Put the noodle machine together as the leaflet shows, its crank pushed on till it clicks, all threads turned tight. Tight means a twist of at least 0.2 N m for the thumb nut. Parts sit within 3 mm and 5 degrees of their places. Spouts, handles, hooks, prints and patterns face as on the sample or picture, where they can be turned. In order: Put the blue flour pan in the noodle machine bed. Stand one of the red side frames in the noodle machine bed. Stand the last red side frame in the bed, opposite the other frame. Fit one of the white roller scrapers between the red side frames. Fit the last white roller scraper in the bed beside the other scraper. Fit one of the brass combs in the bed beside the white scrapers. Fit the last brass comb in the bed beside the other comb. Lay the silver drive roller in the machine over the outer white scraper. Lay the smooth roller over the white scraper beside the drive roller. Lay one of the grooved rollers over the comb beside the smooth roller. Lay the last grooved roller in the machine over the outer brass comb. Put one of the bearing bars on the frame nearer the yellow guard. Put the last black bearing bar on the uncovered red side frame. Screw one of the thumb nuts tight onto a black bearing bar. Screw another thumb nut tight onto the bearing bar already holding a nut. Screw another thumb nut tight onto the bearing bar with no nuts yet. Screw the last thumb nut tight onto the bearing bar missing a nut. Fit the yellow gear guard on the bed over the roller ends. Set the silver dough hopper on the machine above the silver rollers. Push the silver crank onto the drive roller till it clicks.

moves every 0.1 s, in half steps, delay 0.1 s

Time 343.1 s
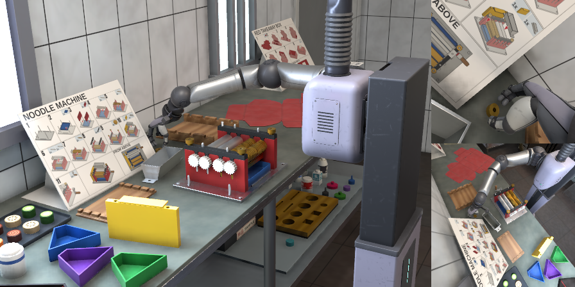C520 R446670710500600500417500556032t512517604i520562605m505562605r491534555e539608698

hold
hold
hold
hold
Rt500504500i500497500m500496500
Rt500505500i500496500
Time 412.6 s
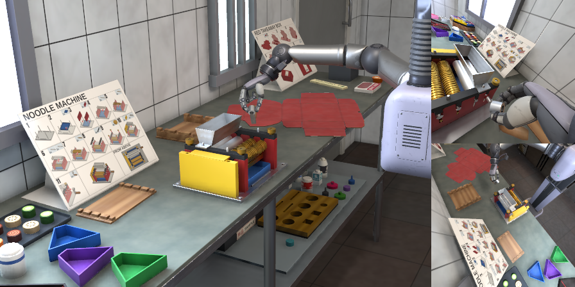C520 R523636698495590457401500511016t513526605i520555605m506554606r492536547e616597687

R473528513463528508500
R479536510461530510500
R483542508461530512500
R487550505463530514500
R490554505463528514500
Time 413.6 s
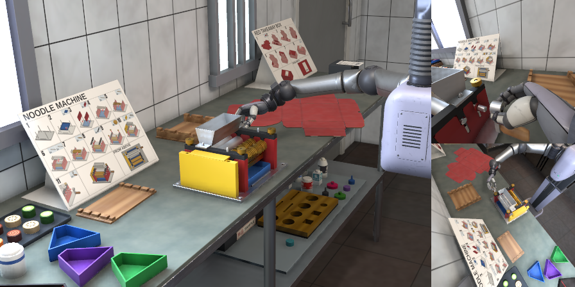C520 R514654701459554427413500549016t514526605i520555605m505553606r492536547e617616687

R502512498494506503500
hold
hold
R502498498500500500500
hold
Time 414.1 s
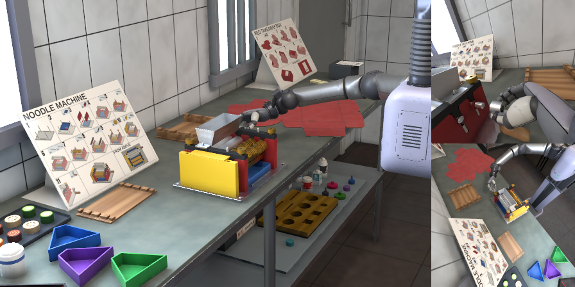C520 R515656701455550426415501552016t514526605i520555605m505553606r492536547e618617687

R500498496500500502500
R499498494503498506500
R499498490507498511500e510518499
R499498486510496517500
R496496482510498517500
R494496479508498515500
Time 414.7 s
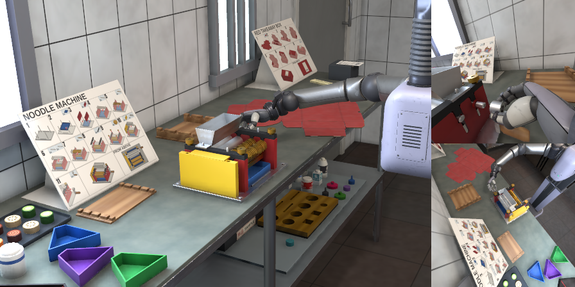C520 R514656700453550427414493551016t514526605i520555605m505553606r492536547e619620687

R492496481
hold
hold
hold
hold
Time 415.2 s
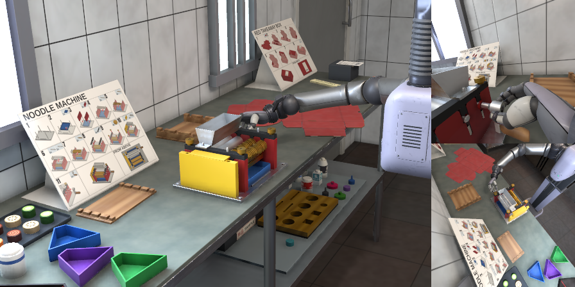C520 R513656698450549428415488550016t514526605i520555605m505553605r492536547e620621687

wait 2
R497498492502498502500t500515495
R495500487
R492500483
R492498483
R495498487
hold
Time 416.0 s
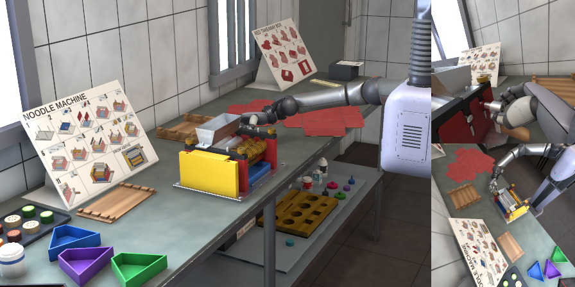C520 R512656696451549428414487550016t513526605i520555605m505553606r492536547e619621686

hold
R500498496
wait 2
R497498492t501523491i499488496m499488494
R495498488t502529487i498485494m499485492
R492498483
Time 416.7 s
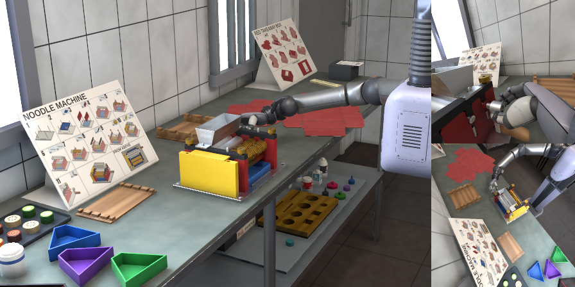C520 R511656695451549428414487550016t513526604i520555605m505553605r492536547e619621686

R490498481t503529487i498485494m500485493
R490498481
R490498481
R492498481
R492498481
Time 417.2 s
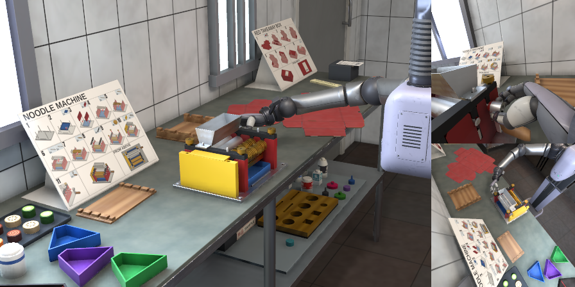C520 R510656692451549428414487550015t513526605i521553605m505552605r492536547e618621686

R492498481
hold
hold
hold
R497498490
R502498496t505530486i497486495m499486494
